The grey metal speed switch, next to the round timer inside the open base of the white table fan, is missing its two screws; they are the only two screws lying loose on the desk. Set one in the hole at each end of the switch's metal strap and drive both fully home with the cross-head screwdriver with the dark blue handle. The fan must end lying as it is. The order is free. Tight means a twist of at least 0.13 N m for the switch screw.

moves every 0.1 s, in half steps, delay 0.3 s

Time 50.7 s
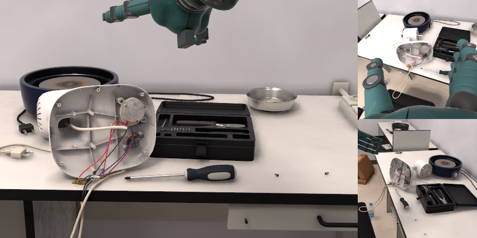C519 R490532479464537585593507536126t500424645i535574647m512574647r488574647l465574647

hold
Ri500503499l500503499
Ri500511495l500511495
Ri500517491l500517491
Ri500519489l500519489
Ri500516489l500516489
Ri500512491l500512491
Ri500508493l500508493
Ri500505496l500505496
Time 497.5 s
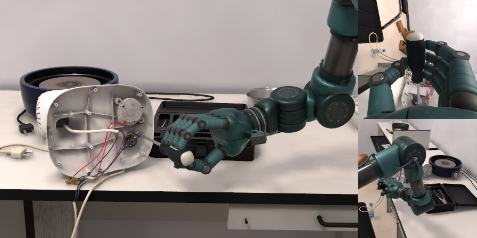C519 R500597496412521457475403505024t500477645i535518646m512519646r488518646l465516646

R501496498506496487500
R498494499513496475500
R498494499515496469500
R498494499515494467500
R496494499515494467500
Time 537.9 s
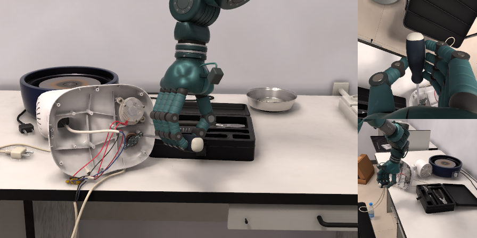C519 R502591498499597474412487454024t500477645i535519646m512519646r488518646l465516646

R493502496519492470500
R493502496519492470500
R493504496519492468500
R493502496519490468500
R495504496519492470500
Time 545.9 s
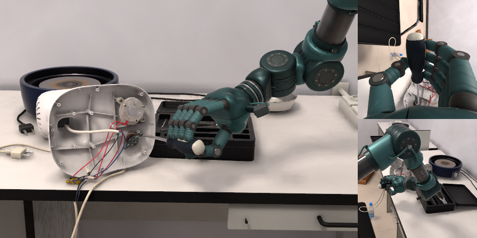C519 R504593499429546447449414494024t500477645i535519646m512519646r488518646l465516646

R496494499519492468500
R496494499519494470500
R494494498519494470500
R494496498519492470500
R495496496517492467500
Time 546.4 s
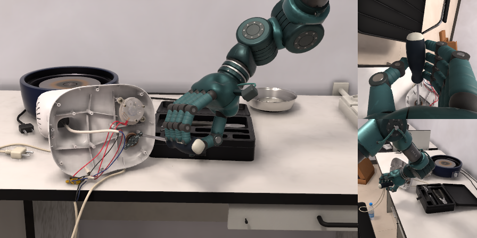C519 R503592499451573453428436475024t500477645i535519646m512519646r488518646l465516646

R497496497517492467500
R495496496519492470500
R494496498519492470500
R494496498519492470500
R492498498519492470500
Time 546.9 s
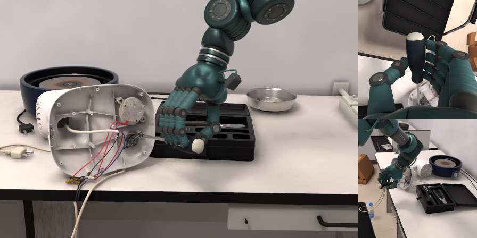C519 R503592498477590463416462462024t500477645i535519646m512519646r488518646l465516646

R493500496519492468500
R495500496519492468500
R495500496519492470500
R495500496519492470500
R495500496519492468500
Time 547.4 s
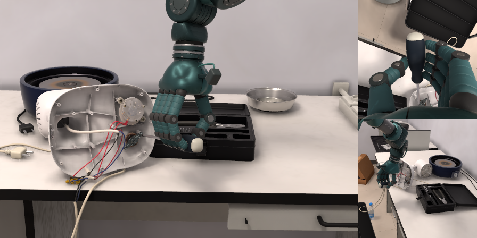C519 R502592498502597476412490453024t500477645i535519646m512519646r488518646l465516646

R493502496519490468500
R493504496519490468500
R495504496519492468500
R495504495517492469500
R497502497512494480500
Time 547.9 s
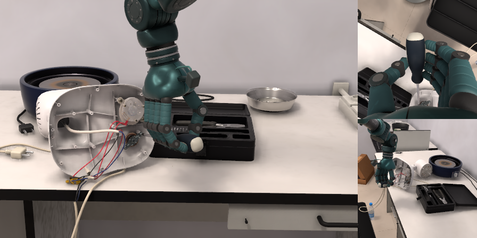C519 R501592498529595493417521448024t500477645i535519646m512519646r488518646l465516646

hold
hold
hold
hold
hold
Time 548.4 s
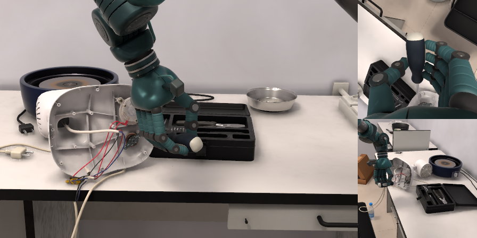C519 R501592497545589504425540447024t500477645i535519646m512519646r488518646l465516646

R501502502
hold
R499500502
R498500501
R499500504
R499500502
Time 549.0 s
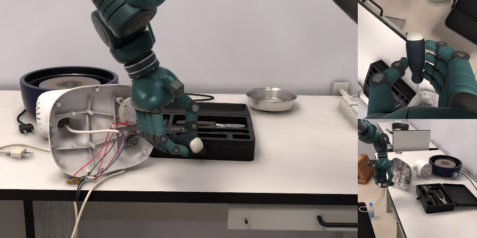C519 R501592498545589504425540447024t500477645i535519646m512519646r488518646l465516646

hold
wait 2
R499500502
hold
hold
R499500504
